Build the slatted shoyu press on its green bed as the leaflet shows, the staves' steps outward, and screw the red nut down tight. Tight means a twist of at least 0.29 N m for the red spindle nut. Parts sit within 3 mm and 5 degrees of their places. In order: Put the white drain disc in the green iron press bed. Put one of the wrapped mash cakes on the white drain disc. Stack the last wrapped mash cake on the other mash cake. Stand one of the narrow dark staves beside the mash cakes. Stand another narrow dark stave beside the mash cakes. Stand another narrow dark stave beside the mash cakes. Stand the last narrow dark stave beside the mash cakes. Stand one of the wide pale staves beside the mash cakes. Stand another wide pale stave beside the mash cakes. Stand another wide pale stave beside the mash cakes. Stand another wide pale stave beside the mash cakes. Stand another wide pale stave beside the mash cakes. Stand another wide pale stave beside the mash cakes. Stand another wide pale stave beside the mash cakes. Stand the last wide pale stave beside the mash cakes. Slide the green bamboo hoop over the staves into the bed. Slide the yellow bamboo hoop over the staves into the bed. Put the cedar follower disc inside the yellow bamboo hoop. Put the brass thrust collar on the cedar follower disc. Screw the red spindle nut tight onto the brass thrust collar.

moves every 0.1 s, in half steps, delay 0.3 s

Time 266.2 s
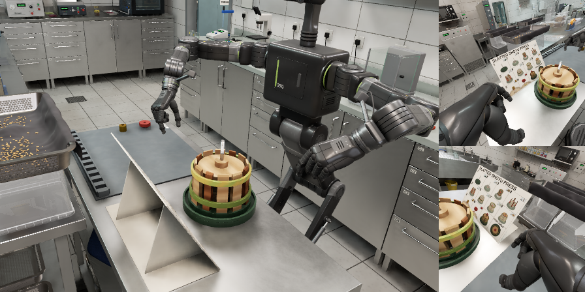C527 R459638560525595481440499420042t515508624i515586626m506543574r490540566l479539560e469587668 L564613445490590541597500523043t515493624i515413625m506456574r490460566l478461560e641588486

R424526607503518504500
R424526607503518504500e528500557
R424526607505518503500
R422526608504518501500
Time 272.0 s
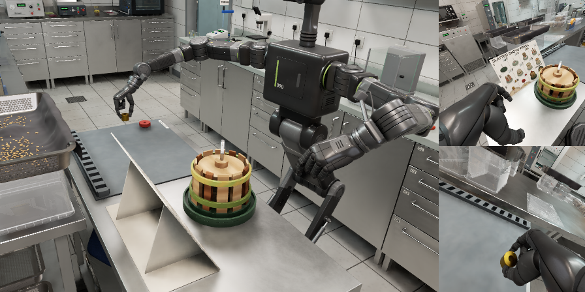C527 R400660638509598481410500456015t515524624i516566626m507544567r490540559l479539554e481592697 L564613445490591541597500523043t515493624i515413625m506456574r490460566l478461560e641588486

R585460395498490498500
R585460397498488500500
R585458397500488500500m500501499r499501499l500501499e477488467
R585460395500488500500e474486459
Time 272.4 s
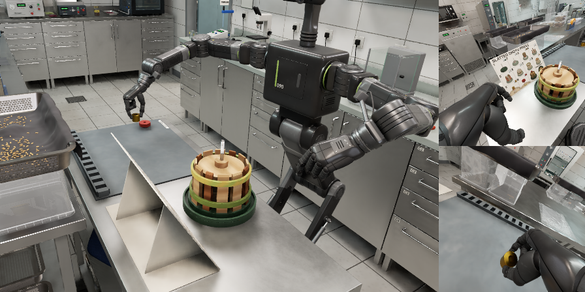C527 R417652618511598482414500449016t515524624i516566626m507544564r490541557l478540552e482590698 L564613445490591541597500523043t515493624i515413625m506456574r490460566l478461560e641588486

R585460395500488498500e471486450
R583460398500488498500e468484442
R585458397500488500500
R585460399500488500500
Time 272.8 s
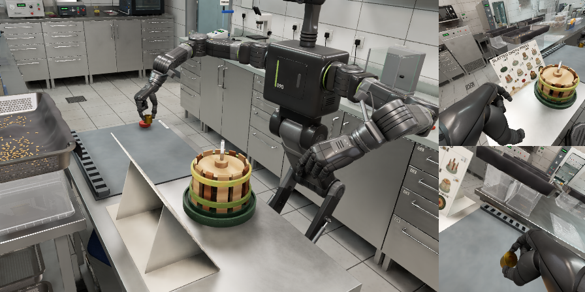C527 R434644597512598483418500443016t515525624i516565626m507545563r490542556l478542551e478588692 L564613445490591541597500523043t515493624i515413625m506456574r490460566l478461560e641588486

R585460397498488498500
R583460398498490500500e475476407
R585460399500490500500
R583460402500488500500
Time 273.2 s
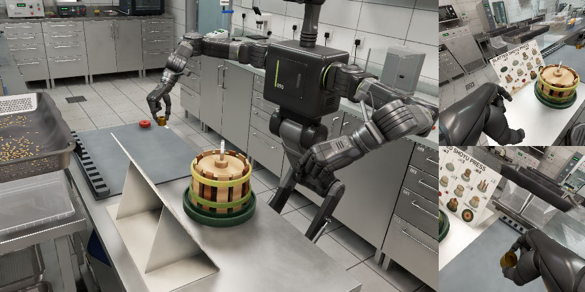C527 R451637576513598484423500436016t515525624i516565626m507546563r490542556l478542551e472585679 L564613445490591541597500523043t515493624i515413625m506456574r490460566l478461560e641588486

R583458400500488500500
R583460400498488500500t503522494r500501500e501476387
R583458400498490500500e509470388
R583458400498490500500e517470389
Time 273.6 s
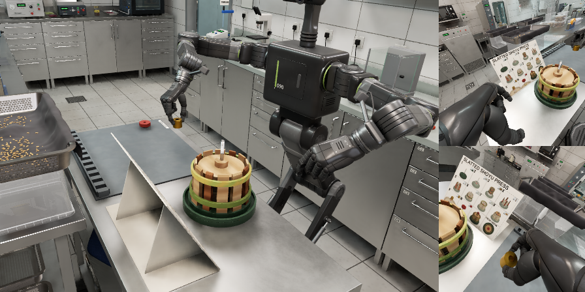C527 R469629555515598485428500431016t515525624i516565626m507546563r490542556l478542551e468581659 L564613445490591541597500523043t515493624i515413625m506456574r490460566l478461560e641588486

R583460402500490500500e527474385
R585458399500488500500e535478386
R581460402500488500500e543478389
R578462406498490500500e549480398
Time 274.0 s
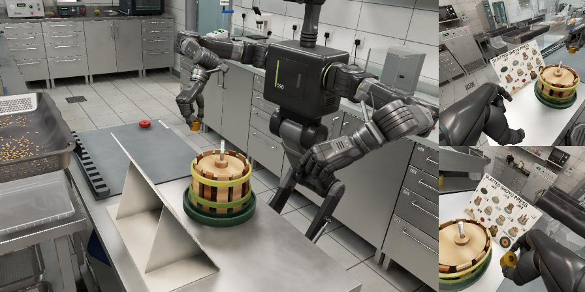C527 R486622535516598486433500426016t516525624i516565626m507546563r490543556l478542551e470575637 L564613445490591541597500523043t515493624i515413625m506456574r490460566l478461560e641588486

R563476427498492500500e543488419
R540500456498494500500e529500448
R518510481
R504508497
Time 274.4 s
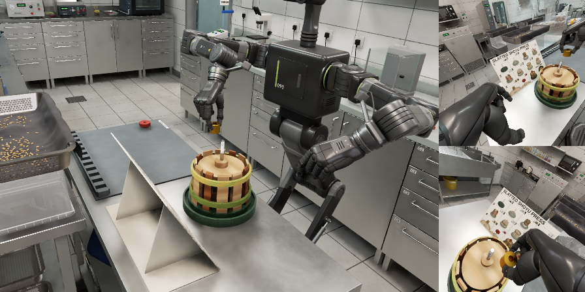C527 R503614515517598488439500420016t516525624i516565626m507546563r490543556l478542551e478571615 L564613445490591541597500523043t515493624i515413625m506456574r490460566l478461560e641588486

hold
hold
hold
hold
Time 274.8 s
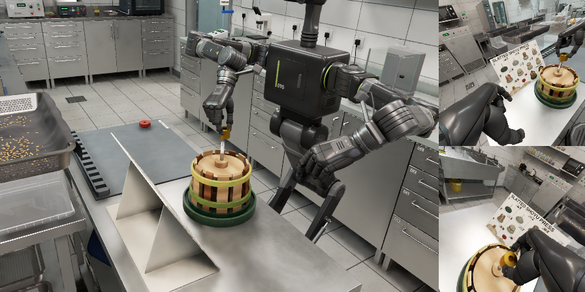C527 R509615508517598488442500419016t516525624i516565626m507546563r490543556l478542551e482571608 L564613445490591541597500523043t515493624i515413625m506456574r490460566l478461560e641588486

hold
hold
R499496506
hold
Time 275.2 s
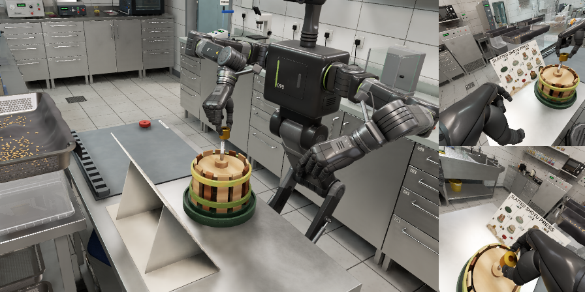C527 R509615508517598488442500419016t516525624i516565626m507546563r490543556l478542551e482571608 L564613445490591541597500523043t515493624i515413625m506456574r490460566l478461560e641588486

hold
hold
R501498504
R500498502500500502500
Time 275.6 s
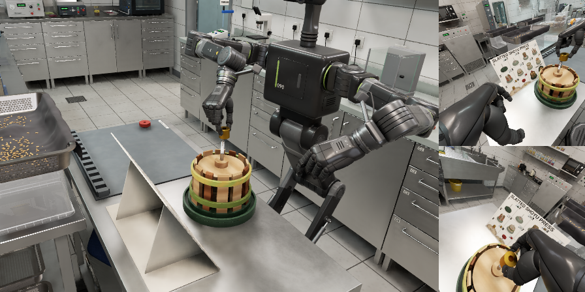C527 R508615508517598488442500419016t516525624i516565626m507546563r490543556l478542551e482571608 L564613445490591541597500523043t515493624i515413625m506456574r490460566l478461560e641588486

R498500502503500504500
R498502500503500506500
R498506498503500508500
R500508500501500506500
R500508502501500504500
R501510504
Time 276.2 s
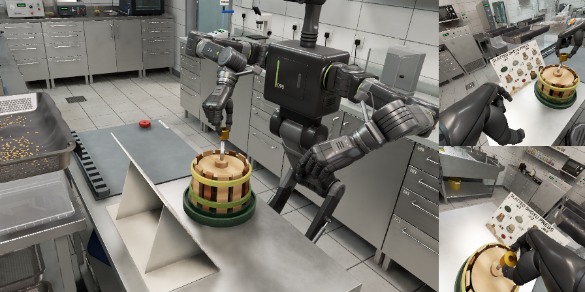C527 R508616508515598489442500419016t516525624i516565626m507546563r490543556l478542551e483571607 L564613445490591541597500523043t515493624i515413625m506456574r490460566l478461560e641588486

R501508504
R501506504
R501504504
hold
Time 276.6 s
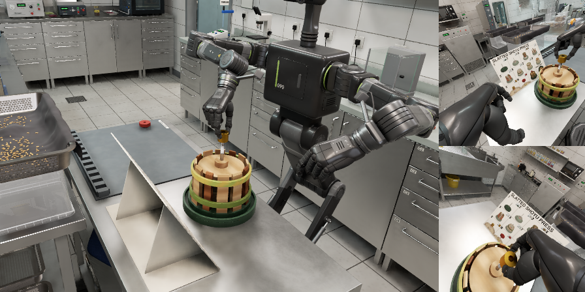C527 R508618508512599490442499419016t517525624i516565626m507546563r490543556l478542551e483571606 L564613445490591541597500523043t515493624i515413625m506456574r490460566l478461560e641588486

hold
hold
R501508504
R501522504
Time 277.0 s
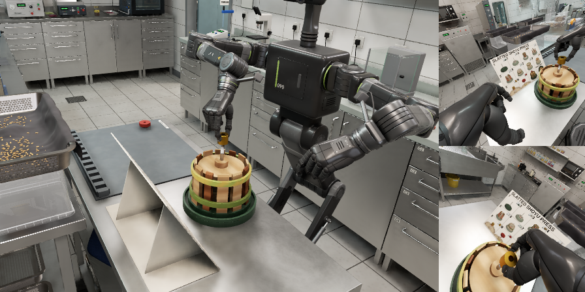C527 R508620508512599490442498419016t517525624i516566626m507546563r490543556l478542551e483572606 L564613445490591541597500523043t515493624i515413625m506456574r490460566l478461560e641588486

R501544504
R501558504
R501558504
R501544504e501520494
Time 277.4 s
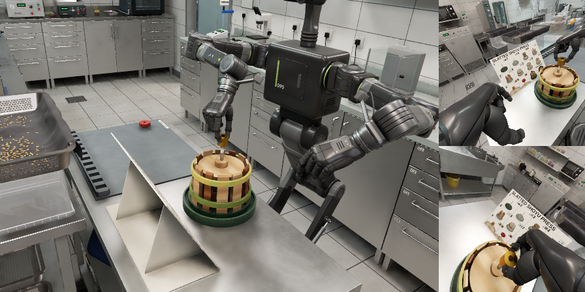C527 R508622508512599490442499419016t517525624i516566626m507546563r490543556l478542551e483574606 L564613445490591541597500523043t515493624i515413625m506456574r490460566l478461560e641588486

R501526504
R501512504
R501504504
hold
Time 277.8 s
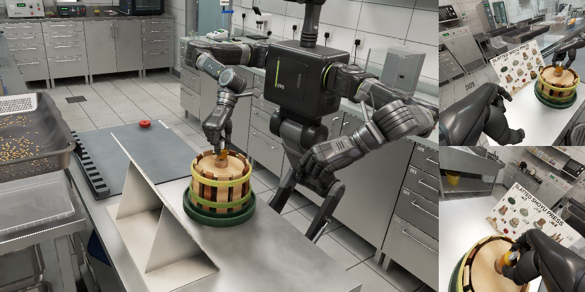C527 R508633508512599490442499419016t517525624i516566626m507546563r490543556l478542551e482580606 L564613445490591541597500523043t515493624i515413625m506456574r490460566l478461560e641588486

hold
hold
Rt500511498i501489497
R501498504t500501500i500500501
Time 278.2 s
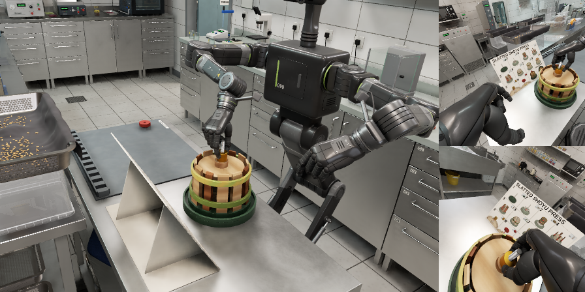C527 R508635508512599489442498419016t517525624i516566626m507546563r490543556l478542551e482580605 L564613445490591541597500523043t515493624i515413625m506456574r490460566l478461560e641588486

R501496504t500499500i500501500
Rt500499500i500501500
R500494502t500498500i500501499
R498492502t500497500i500502500
R497482506t499492500i500510499m500499504r500498503l500499503
R490468514t499488499i500513499m500498507r500497504
R476442528t499485499i500516499m500498507r500498507l501498506
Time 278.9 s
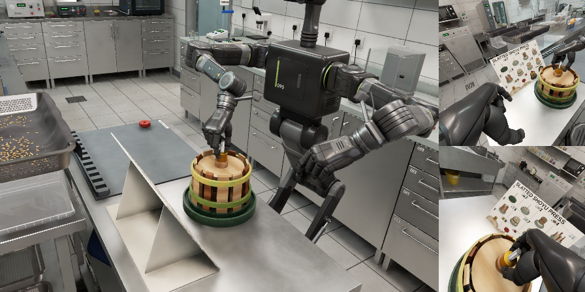C527 R508635508512599490442499419020t517522625i516568626m507546563r490543556l478542551e482580605 L564613445490591541597500523043t515493624i515413625m506456574r490460566l478461560e641588486

R458422546t499486500i500514500m500500506l501499503
R441436573500496500500t499492500i499509500m500500505r500500504e466464577
R432466596500492502500t499498500l500500502
R432502610502488502500r500500502
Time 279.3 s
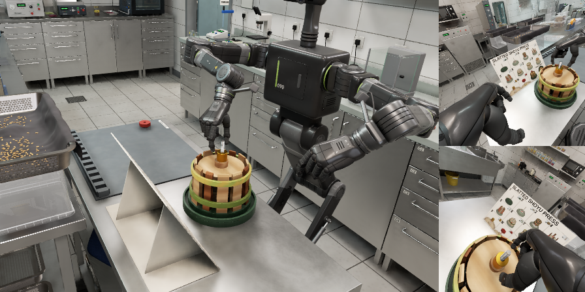C527 R504627511512599490442498419041t516508624i516584625m507543570r490540562l478540556e481577608 L564613445490590541597500523043t515493624i515413625m506456574r490460566l478461560e641588486

R435522616502486502500r500500502
R437532616502486502500l500500502e472526621
R437534616504486501500e483520624
R439534615505484503500l501500501
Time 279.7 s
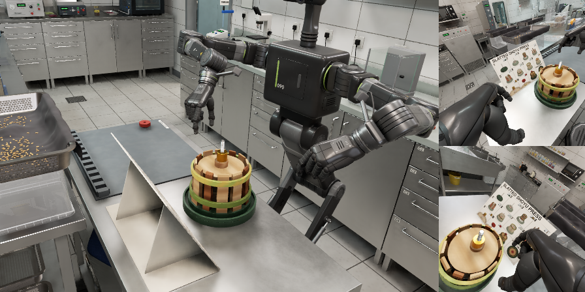C527 R491622529511599491446498416049t515503624i515591625m507543574r490540565l478540558e472574628 L564613445490591541597500523043t515493624i515413625m506456574r490460566l478461560e641588486

R439534615503484504500
R439534615502484502500
R439532613502486502500
R437534616502486502500e529518607
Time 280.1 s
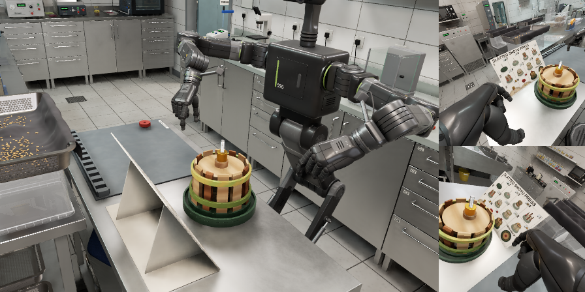C527 R477629552510599494456498410049t515504624i515591625m507543574r490540566l479540559e468579653 L564613445490590541597500523043t515493624i515413625m506456574r490460566l478461560e641588486

R439532615503486504500
R439532615503484504500
R437534616503484504500
R437534616501484504500
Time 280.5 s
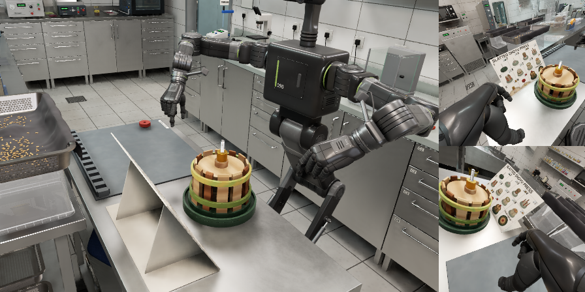C527 R464636575509600496465499406049t515504624i515591625m507543574r490540566l479540559e471584676 L564613445490590541597500523043t515493624i515413625m506456574r490460566l478461560e641588486

R437534616501486504500
R437534616503486504500
R439532613503484504500
R439534615503484504500
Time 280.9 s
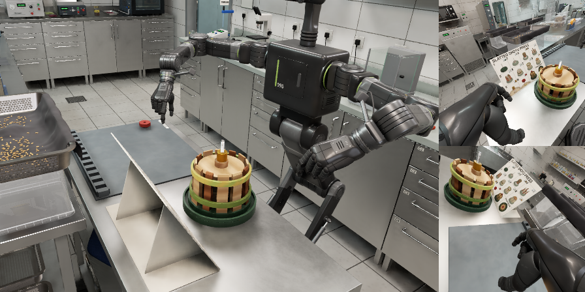C527 R451643598506600497475499403049t515504624i515591625m507543574r490540566l479540559e479588694 L564613445490590541597500523043t515493624i515413625m506456574r490460566l478461560e641588486

R437534616501484504500
R439534613501484504500
R439534613501484504500
R437532614503486504500
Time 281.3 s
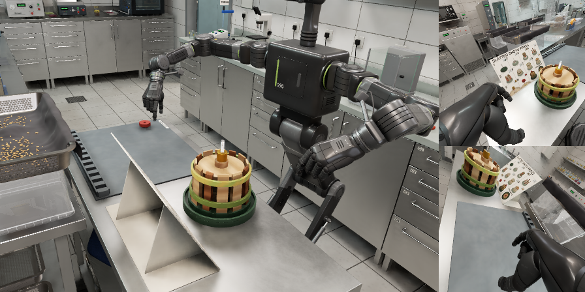C527 R438650621505600499485499401049t515504624i515591625m507543574r490540566l479540559e485590703 L564613445490591541597500523043t515493624i515413625m506456574r490460566l478461560e641588486

R437534614503486504500
R442536607501486504500e479508477
R450536594501486504500
R466536561
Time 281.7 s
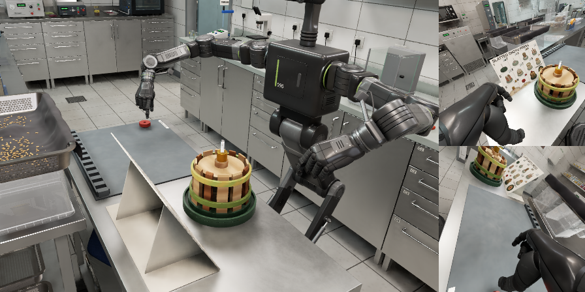C527 R425657643503600499495499400049t515504624i515591625m507543574r490540566l479540559e487591705 L564613445490591541597500523043t515493624i515413625m506456574r490460566l478461560e641588486

R487536526502496502500
R499524504
hold
hold
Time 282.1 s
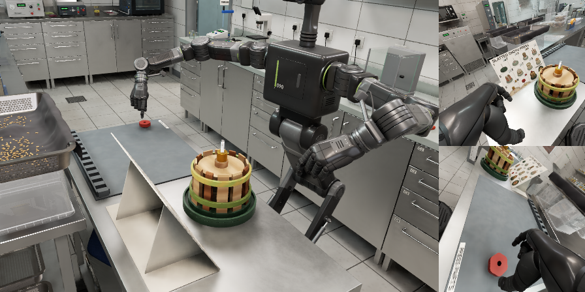C527 R416665659501600499502499400049t515504624i515591625m507543574r490540566l479540559e483594699 L564612445490591541597500523043t515493624i515413625m506456574r490460566l478461560e641588486

hold
R500498502
hold
hold
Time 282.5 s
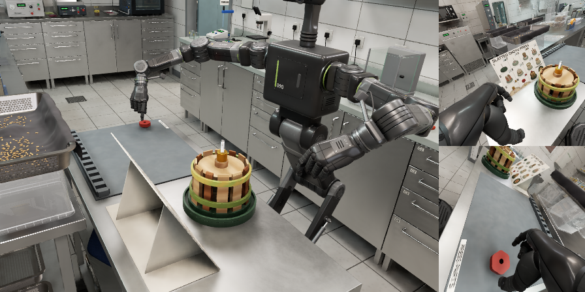C527 R416667659500600500503500400049t515504624i515591625m507543574r490540566l479540559e482595698 L564613445490591541597500523043t515493624i515413625m506456574r490460566l478461560e641588486

R504508499t500502500i500499500
R506520501t501508500i501493500m500500499r500500499l500500499
R506534501t500502500i500498500m500500501r501500500l500499500
R504542501t500505500i500495500m499500500r500500499
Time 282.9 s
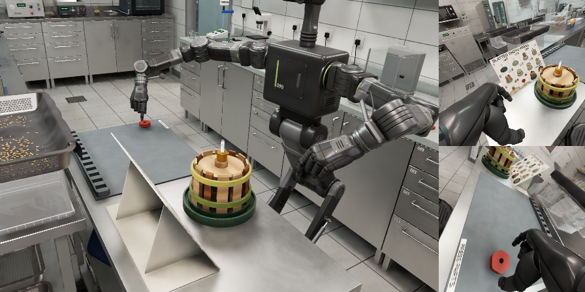C527 R415668659500600500503500400049t515504624i515591625m507543574r490540566l479540559e482595698 L564613445490591541597500523043t515493624i515413625m506456574r490460566l478461560e641588486

R502538502t500498500i500501500m500500501r500500501l500500501
R502528502
R500514500
hold
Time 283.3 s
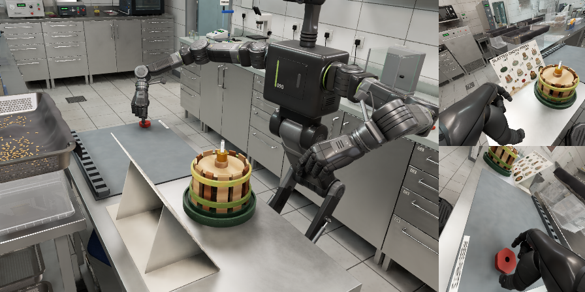C527 R416675660501600500503500400041t515509624i515585625m506543574r490540566l479539559e481597697 L564613445490591541597500523043t515493624i515413625m506456574r490460566l478461560e641588486

Rr500500499
R502498502
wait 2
R502498500
R502498498
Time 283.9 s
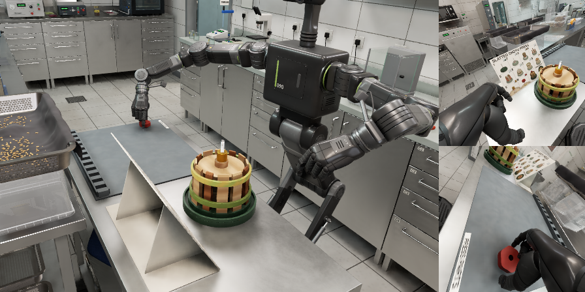C527 R416678660500600500503500400044t515507624i515587625m507543575r490540566l479539560e481599696 L564613445490591541597500523043t515493624i515413625m506456574r490460566l478461560e641588486

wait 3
Rt500505500i500495500
hold
Rt500505500i500495500
Rt500504500i500495500
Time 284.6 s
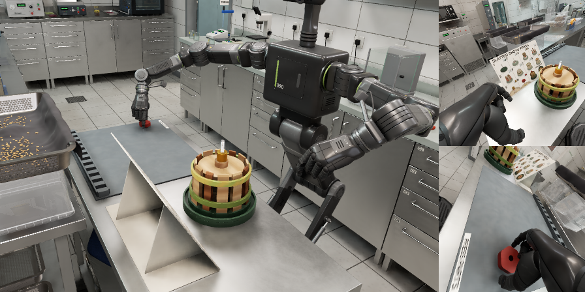C527 R416678659500600500503500400044t515507624i515587625m507543575r490540566l479539560e481599696 L564613445490591541597500523043t515493624i515413625m506456574r490460566l478461560e641588486

Rt500504500i500495500
Rt500504500i500495500
Rt500504500i499500500
Rt500506499i500493499m500500499l500500499
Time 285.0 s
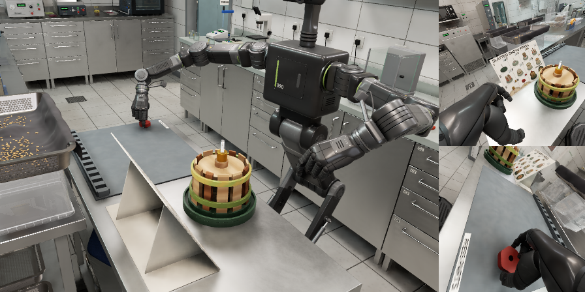C527 R416678659500600500503500400034t515513624i515580625m507543575r490540566l479539560e481599696 L564613445490591541597500523043t515493624i515413625m506456574r490460566l478461560e641588486

Rt501514498i502485497m500500497r500500497l500500497
Rt502520497i503477496l501500497
R502490500t501520497i502479496m500500497r500500497
R502474500t501523496i502478496m500500497r500500497l501501498
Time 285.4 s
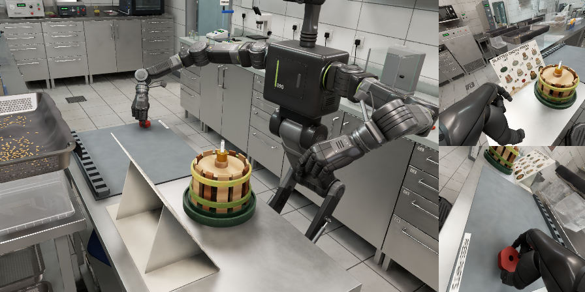C527 R416678659500600500503500400031t515515624i515578625m507543574r490540566l478539559e481599696 L564613445490591541597500523043t515493624i515413625m506456574r490460566l478461560e641588486

R505444493m500500497l501500498
R513414480500498500500m500500497r500500497l500500498
R528408454500494500500m500500497r500500497l500500498
R548424421500490500500
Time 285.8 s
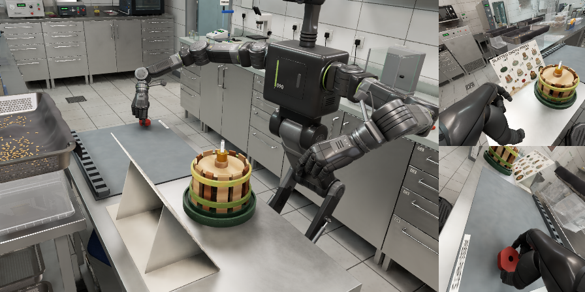C527 R416675659500600500503500400030t515515624i515576625m507543570r490540561l479540556e481598696 L564613445490591541597500523043t515493624i515413625m506456574r490460566l478461560e641588486

R562448397500488500500m500500497r500501498l500501498
R567456386500486500500e503484506
R567460386500486498500e493486493
R567460384498486498500m500501498r499501499l500501499e485492482
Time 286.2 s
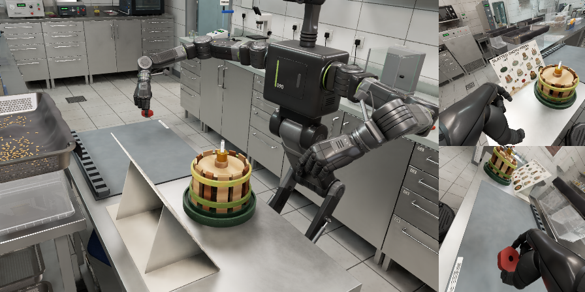C527 R423659648500600500508500400030t515515624i515577625m507544566r490540559l479540553e485593703 L564612446490591541597500523043t515493624i515413625m506456574r490460566l478461560e641588486

R569462386498486498500e481494476
R567460388498486500500
R567460388500486500500r500501499
R567460388500486500500
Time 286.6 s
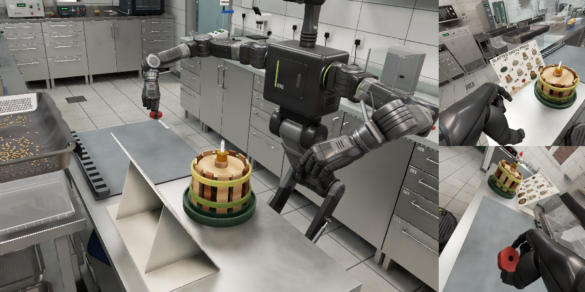C527 R437652625500600500517500401030t515515624i515577625m507544564r490541557l478541552e484590702 L564613445490591541597500523043t515493624i515413625m506456574r490460566l478461560e641588486

R565460388498486500500e464488440
R567460388498486500500e462482431
R567462388500486500500
R567460388500486500500
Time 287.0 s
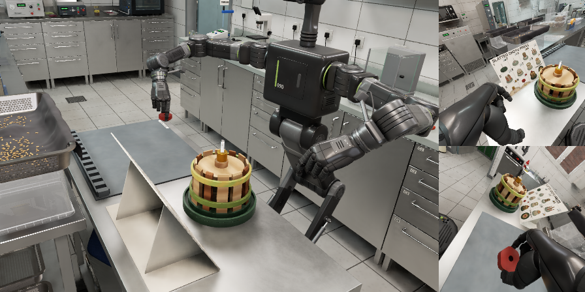C527 R451644602500600500527500404030t515515624i515577625m507545563r490542556l478542552e479589694 L564613445490591541597500523043t515493624i515413625m506456574r490460566l478461560e641588486

R567460388498486500500
R566460390498486500500e474480403
R566462390498486498500e480476398
R568460390498486500500e486472387
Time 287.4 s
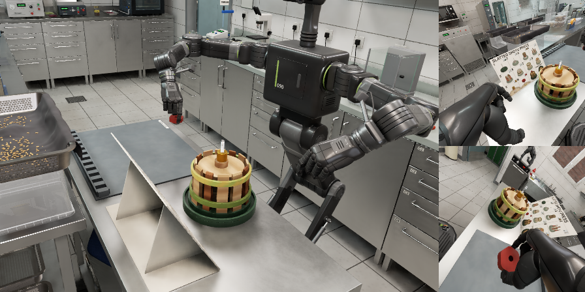C527 R465636579500600501536500407030t515515624i515577625m507545563r490542556l478542551e472586678 L564613445490591541597500523043t515493624i515413625m506456574r490460566l478461560e641588486

R568460390498486500500e494474384
R566460392500486500500
R568458390498486500500
R568460390498486500500
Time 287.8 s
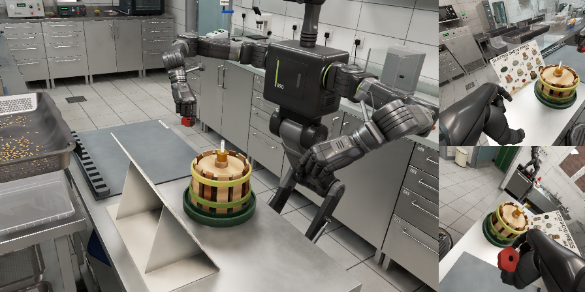C527 R479629557500600500545500411030t515515624i515577625m507545563r490542556l478542551e468581657 L564613445490591541597500523043t515493624i515413625m506456574r490460566l478461560e641588486

R566460390498486500500e532480379
R566460390498486500500e543476375
R566460392498486500500e554480378
R563462398498488500500e562486380
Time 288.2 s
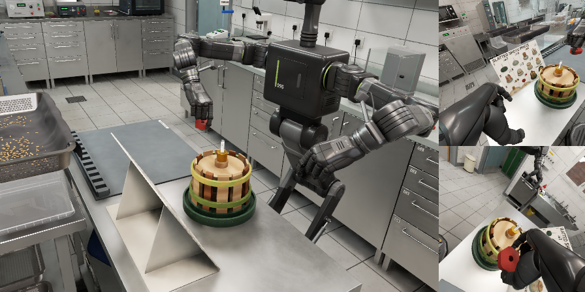C527 R493621534501600500554500416030t515515624i515577625m507545563r490542556l478542551e470578633 L564613445490591541597500523043t515493624i515413625m506456574r490460566l478461560e641588486

R551476418498490500500
R533500449
R513512480498498500500
R502508498
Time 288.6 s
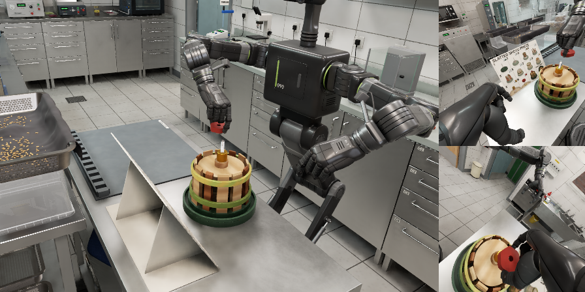C527 R506614512501600500562500421030t515515624i515577625m507545563r490542556l478542551e481574609 L564613445490591541597500523043t515493624i515413625m506456574r490460566l478461560e641588486

hold
hold
hold
hold
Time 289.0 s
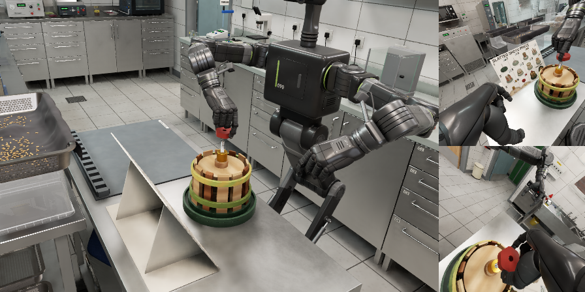C527 R509616507501600500563499422030t515515624i515577625m507545563r490542556l478542551e486575602 L564613445490591541597500523043t515493624i515413625m506456574r490460566l478461560e641588486

hold
hold
hold
R499496506
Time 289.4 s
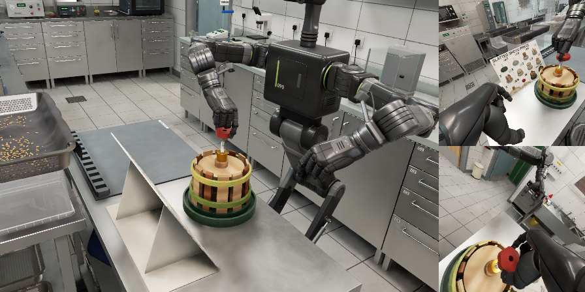C527 R509616507500600500563499422030t515515624i515577625m507545563r490542556l478542551e486575602 L564613445490590541597500523043t515493624i515413625m506456574r490460566l478461560e641588486

R499496508
hold
hold
hold
hold
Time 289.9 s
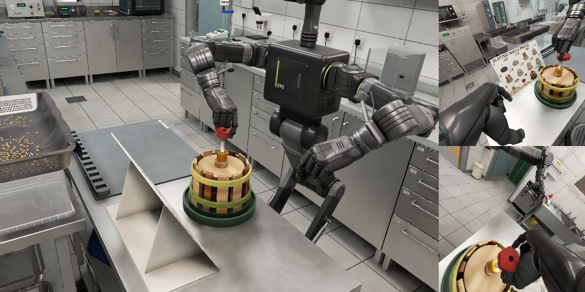C527 R509616508501600500563499422030t515515624i515577625m507545563r490542556l478542551e486575602 L564613445490591541597500523043t515493624i515413625m506456574r490460566l478461560e641588486

R498500502
R498504502502500500500
R496506503
R496506503
R498508502
R501508504
